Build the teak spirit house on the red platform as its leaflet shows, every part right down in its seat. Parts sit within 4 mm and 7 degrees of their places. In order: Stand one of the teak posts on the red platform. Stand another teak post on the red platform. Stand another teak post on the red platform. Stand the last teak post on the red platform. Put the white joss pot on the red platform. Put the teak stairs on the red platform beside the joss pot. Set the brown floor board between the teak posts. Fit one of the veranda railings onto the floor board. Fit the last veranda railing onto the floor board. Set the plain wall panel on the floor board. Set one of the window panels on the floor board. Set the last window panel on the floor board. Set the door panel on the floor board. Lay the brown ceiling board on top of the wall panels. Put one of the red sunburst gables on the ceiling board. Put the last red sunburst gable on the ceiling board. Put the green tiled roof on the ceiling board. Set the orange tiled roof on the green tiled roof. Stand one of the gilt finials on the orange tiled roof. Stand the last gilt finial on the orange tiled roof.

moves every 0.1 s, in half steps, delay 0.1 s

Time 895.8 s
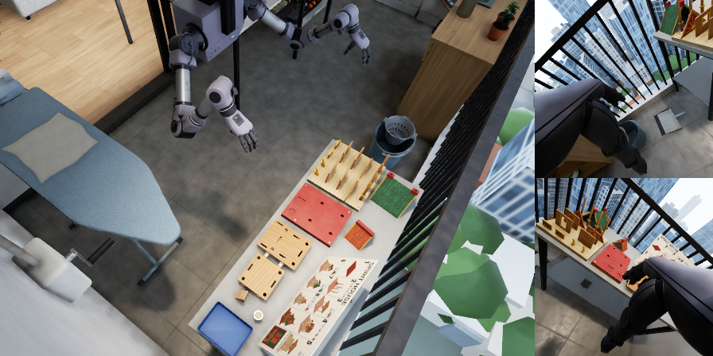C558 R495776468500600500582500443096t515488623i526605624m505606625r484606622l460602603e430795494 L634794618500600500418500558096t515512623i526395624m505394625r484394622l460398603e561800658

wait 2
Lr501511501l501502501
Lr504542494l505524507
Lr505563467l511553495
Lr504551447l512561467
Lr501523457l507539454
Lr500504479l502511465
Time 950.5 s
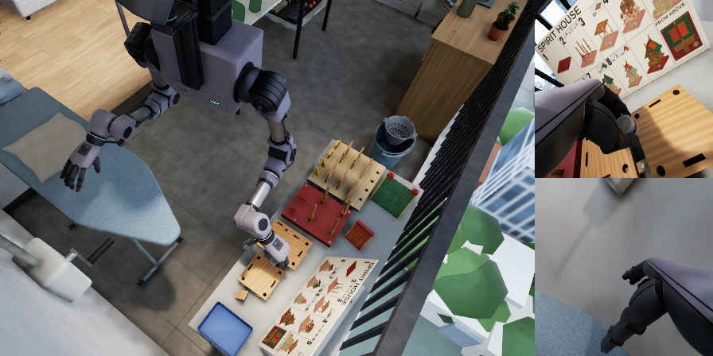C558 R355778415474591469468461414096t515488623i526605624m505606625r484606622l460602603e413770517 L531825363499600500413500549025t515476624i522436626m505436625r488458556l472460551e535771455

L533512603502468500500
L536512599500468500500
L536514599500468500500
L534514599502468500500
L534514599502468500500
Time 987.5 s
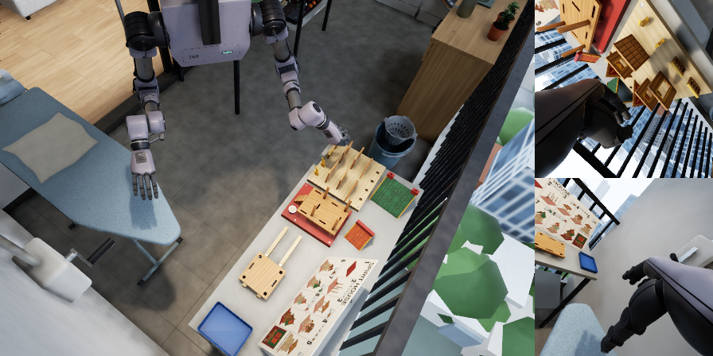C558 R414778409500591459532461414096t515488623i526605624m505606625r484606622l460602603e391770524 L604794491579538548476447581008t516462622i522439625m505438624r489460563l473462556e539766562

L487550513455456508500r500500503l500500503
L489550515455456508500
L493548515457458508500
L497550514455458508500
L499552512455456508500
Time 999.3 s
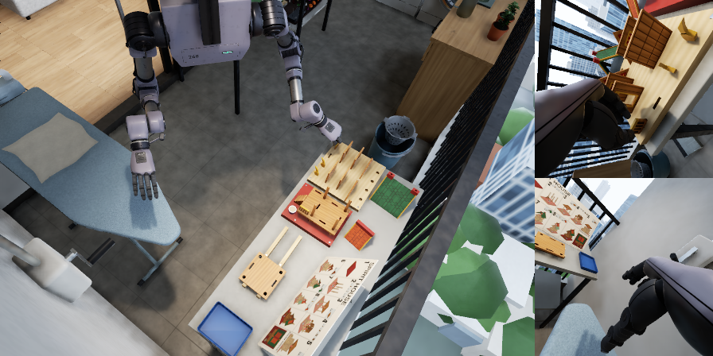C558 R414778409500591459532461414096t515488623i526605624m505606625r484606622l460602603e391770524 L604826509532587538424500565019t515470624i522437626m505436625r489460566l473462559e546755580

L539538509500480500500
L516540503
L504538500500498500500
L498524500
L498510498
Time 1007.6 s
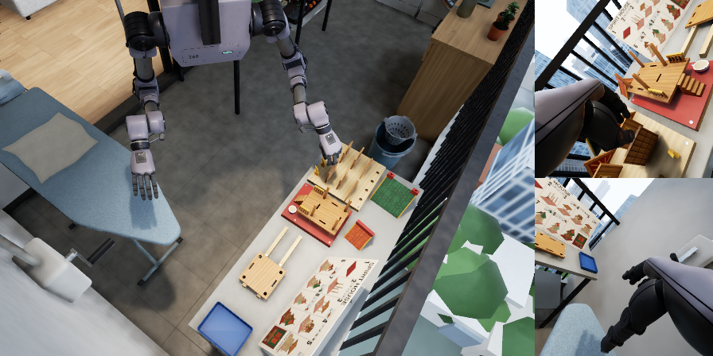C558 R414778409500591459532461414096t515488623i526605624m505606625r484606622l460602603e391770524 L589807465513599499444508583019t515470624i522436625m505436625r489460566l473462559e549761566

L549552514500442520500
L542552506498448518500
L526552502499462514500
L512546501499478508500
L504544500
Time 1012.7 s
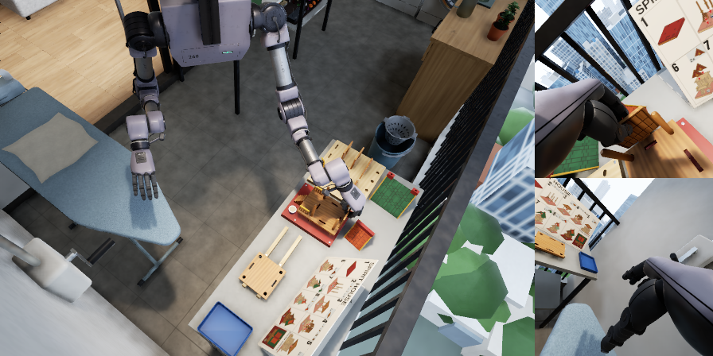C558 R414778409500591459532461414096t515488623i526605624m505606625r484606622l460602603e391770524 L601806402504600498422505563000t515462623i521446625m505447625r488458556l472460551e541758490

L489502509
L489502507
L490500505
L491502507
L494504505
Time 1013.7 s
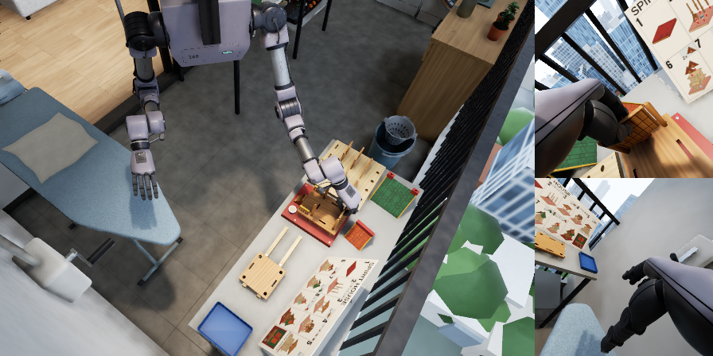C558 R414778409500591459532461414096t515488623i526605624m505606625r484606622l460602603e391770524 L598808404505600497423506564000t515462623i521446625m505447625r488458556l472460551e539760494

L500510498
L500512500
L500508500
hold
hold
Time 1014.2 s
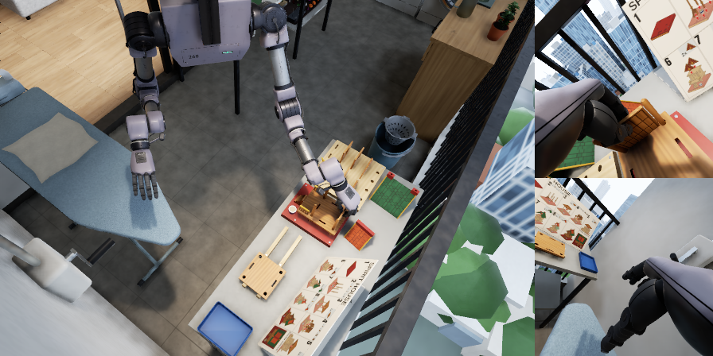C558 R414778409500591459532461414096t515488623i526605624m505606625r484606622l460602603e391770524 L598810404505600496423506564001t515462623i521446625m505447625r488457556l472460551e539760494

Lt502480491i499511495m500510495r500499500
Lt501493498i500504499m500503499r500499500
Lt500501500i500499500m500499500r500501500
Lr500501500
Lt500501500i500499500
Lm500499500
Lt500502500i500497500m500497500
Lt500507500i501493500m500490500r500501503l500501502
Lt500508500i501493500m500492500r500501505l500501504
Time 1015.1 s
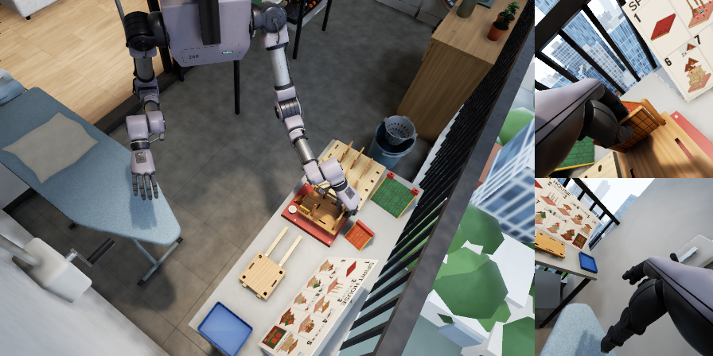C558 R414778409500591459532461414096t515488623i526605624m505606625r484606622l460602603e391770524 L598810404505600496423506564007t515465624i521443625m505444625r488458556l472460551e539760494

Lt500505500r500502506l500501504
L500496500t500501500r500501506l500501505
L500476500t500499501i500499500r500500505l500501504
L500456502r500500503l500501504
L501454508
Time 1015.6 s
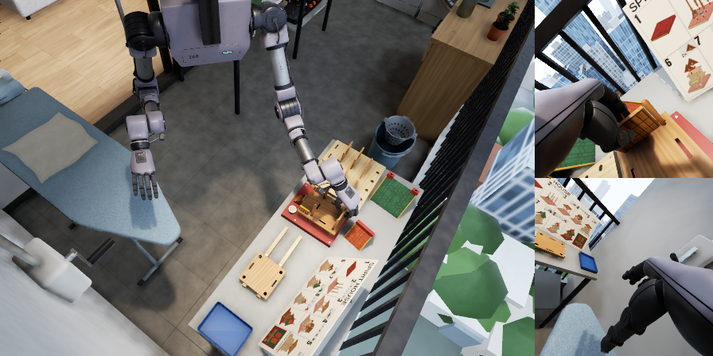C558 R414778409500591459532461414096t515488623i526605624m505606625r484606622l460602603e391770524 L598807404505600496423506564019t515471624i522436625m505437625r489460565l473462557e539761494

L502464520r500500501
L504474549502498502500
L508484575502496504500
L512494591502496504500
L518500600504496502500
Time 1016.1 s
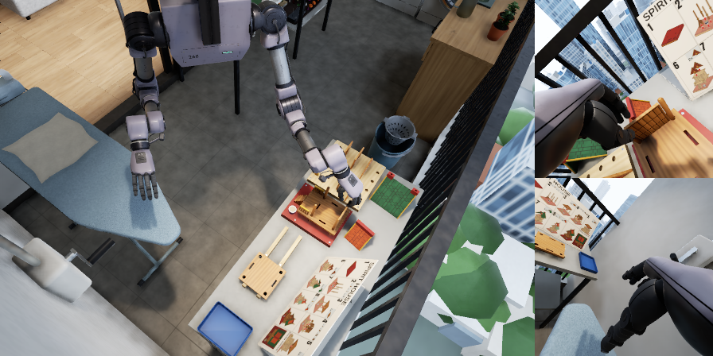C558 R414778409500591459532461414096t515488623i526605624m505606625r484606622l460602603e391770524 L599799416504600497422505562019t515470625i522436625m505436625r489460566l473462559e543765508

L522512600504496502500
L524524598502496504500
L526538595502496504500
L524550590502496504500
L521558582502496502500
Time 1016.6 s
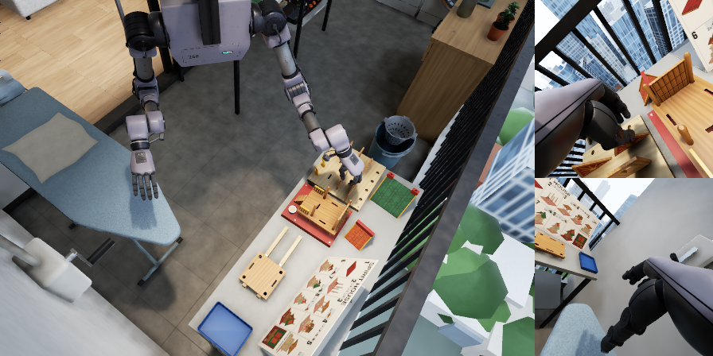C558 R414778409501591459532461414096t515488623i526605624m505606625r484606622l460602603e391770524 L605805443502600499420502560019t515470625i522436625m505436625r489460566l473462559e553766535

L520560574502496502500
L515550556
L509540535
L503538514
L500538504
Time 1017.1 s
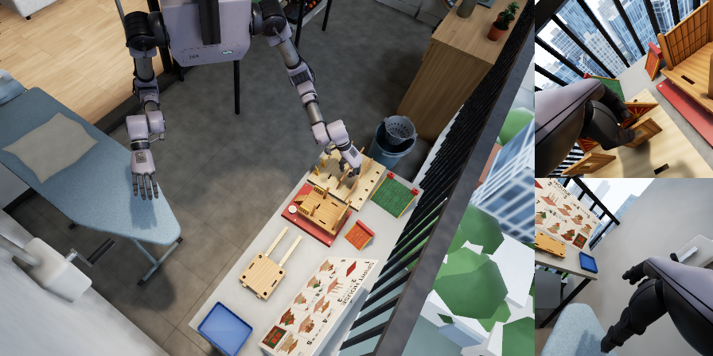C558 R414778409500591459532461414096t515488623i526605624m505606625r484606622l460602603e391770524 L609818458500600500418500558019t515470625i522436625m505436625r489460566l473462559e554764546

L500524500
hold
hold
hold
Lt500498500i500501500m500501500
Lt500494500i500505500m500504500
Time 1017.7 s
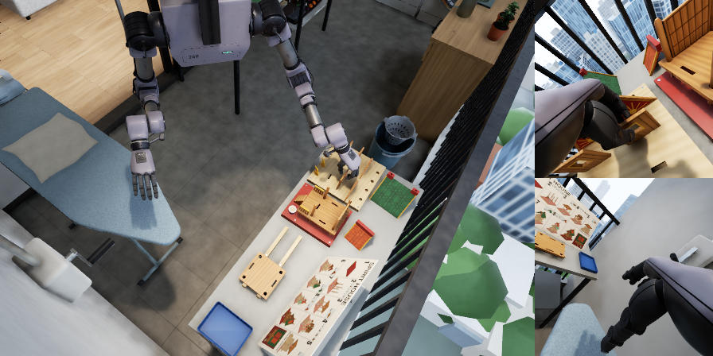C558 R414778409500591459532461414096t515488623i526605624m505606625r484606622l460602603e391770524 L609823458500600500418500558018t515470625i522436625m505437625r489460566l473462559e553765546

hold
Lt500495500i500505500m500505500
Lt500495500i500505500m500505500
Lt500495500i500505500m500505500
Lt500495500i500505500m500505500
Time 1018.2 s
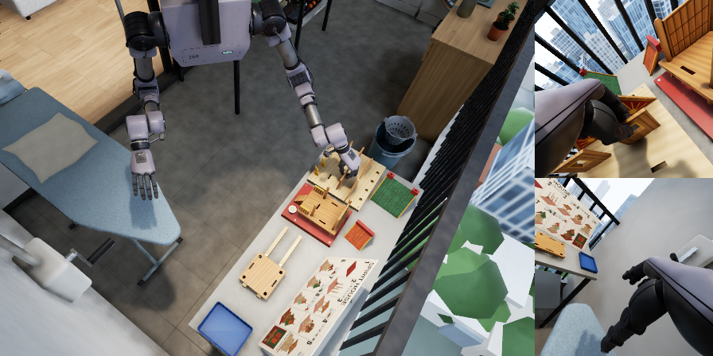C558 R414778409500591459532461414096t515488623i526605624m505606625r484606622l460602603e391770524 L609823458500600500418500558004t515463625i521443626m505443625r489460566l473462559e553765546

Lt500498500i500502500m500501500
Lt501487495i500506497m500505497r500500499l500500499
Lt503475489i499511495m500510494r500500497l500500497
L500498500t504468484i499515493m500514492
L498480500t504470485i499516493r500500497
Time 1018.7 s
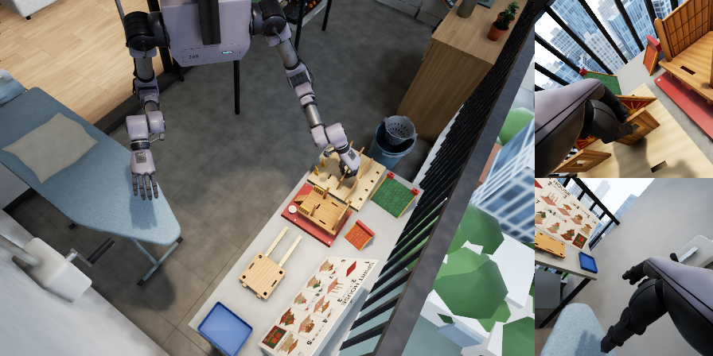C558 R414778409500591459532461414096t515488623i526605624m505606625r484606622l460602603e391770524 L609823458500600500418500558000t515460624i521444625m505445625r489460564l473462557e553765546

L494458499i499517493r500500497l500500498
L476442498m500514493l500500498
L455434492500502500500r500500497l500500498
L441436489500514500500r500499497l500499498
L439442485500526502500
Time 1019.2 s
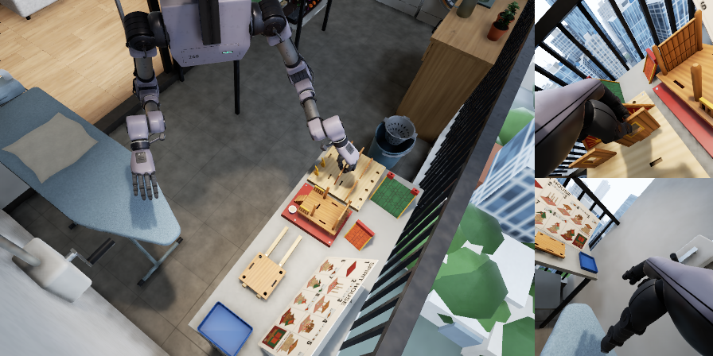C558 R414778409500591459532461414096t515488623i526605624m505606625r484606622l460602603e391770524 L600808457501600499421501561000t515460624i521445626m505445625r489460559l473462554e553764550

L441450481500534502500m500514492r500499497l500499498
L440454477500538500500
L438460473500538500500
L439462467498538502500r500499499l500499499
L443464461498538502500
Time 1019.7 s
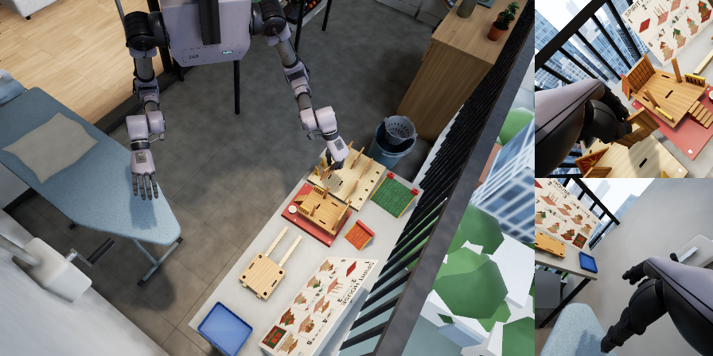C558 R414778409500591459532461414096t515488623i526605624m505606625r484606622l460602603e391770524 L584796450501600499445501584000t515460624i521445626m505445625r488458556l472461552e550766548

L446466455498538502500
L446468449500538500500
L450472448500538500500
L455472442498538502500
L461474438498536502500
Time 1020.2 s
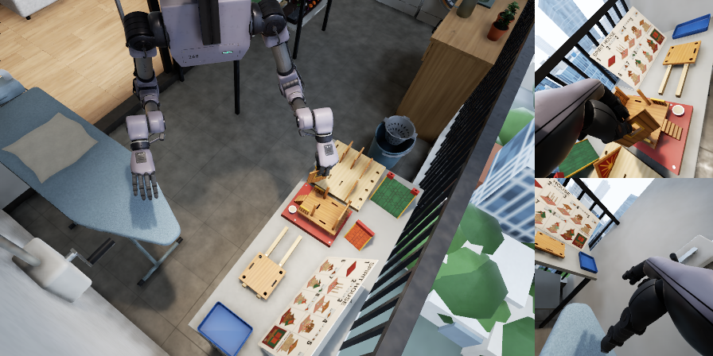C558 R414778409500591459532461414096t515488623i526605624m505606625r484606622l460602603e391770524 L569787435500600497482503598000t515460624i521445626m505445625r488458556l472460551e543770533

L466474433498538500500
L474476432498538500500
L488476431498536500500
L500476426498536500500
L514480425498538500500
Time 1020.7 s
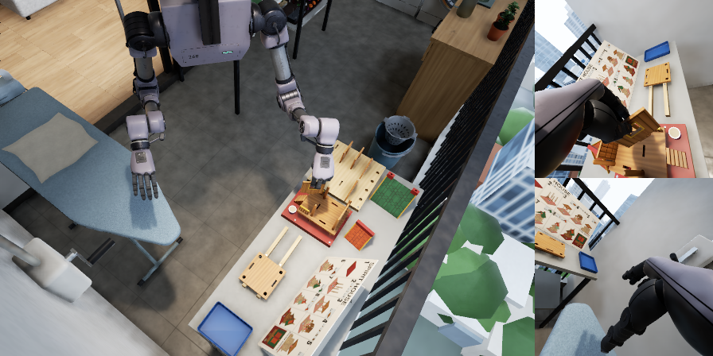C558 R414778409500591459532461414096t515488623i526605624m505606625r484606622l460602603e391770524 L564781417499600496513504599000t515460624i521444626m505445625r488458556l472460551e543766511

L526488430498536500500
L536502435498536500500
L541520443498536500500
L538542455498536498500
L533560469498536498500
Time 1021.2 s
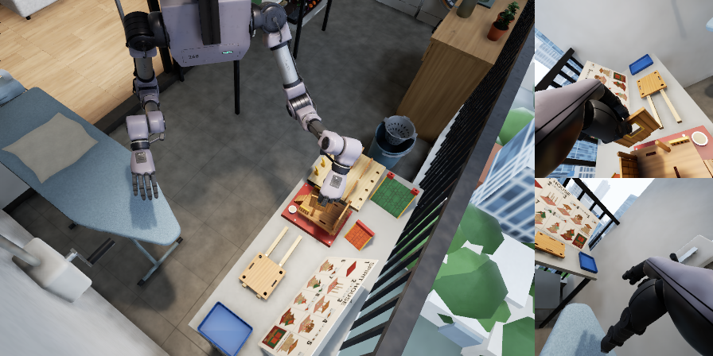C558 R414778409500591459532461414096t515488623i526605624m505606625r484606622l460602603e391770524 L573784401498600496546504589000t515460624i521444626m505445625r488458556l472460551e552754493

L522576480498532498500
L515582487498526498500
L506574495498516500500
L504558498
L502532502
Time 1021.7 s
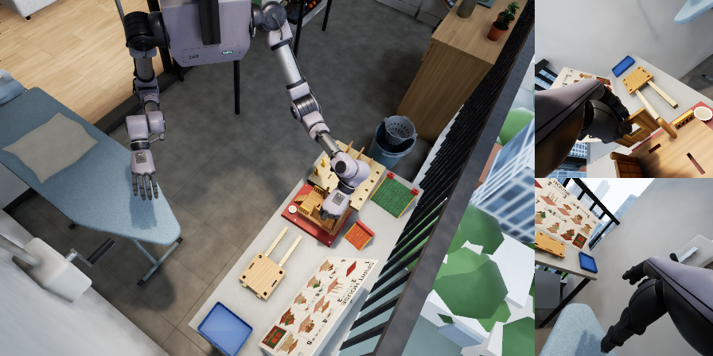C558 R414778409500591459532461414096t515488623i526605624m505606625r484606622l460602603e391770524 L577803398497600495563505577000t515460624i521444626m505445625r488458556l472460551e553747484

L500510500t505472486i499518492r500499500
hold
hold
hold
hold
L504500504
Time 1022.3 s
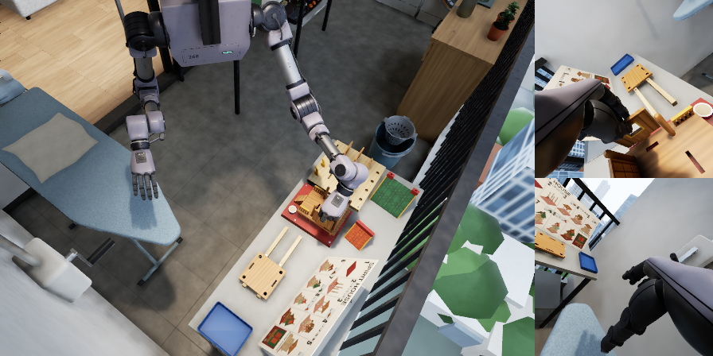C558 R414778409500591459532461414096t515488623i526605624m505606625r484606622l460602603e391770524 L577805398498600495563505578000t515460624i521445626m505445625r488457556l472460551e553748484

L507500509502498502500
L509502511
L507502509502500502500
L505502508500500502500
L505500508
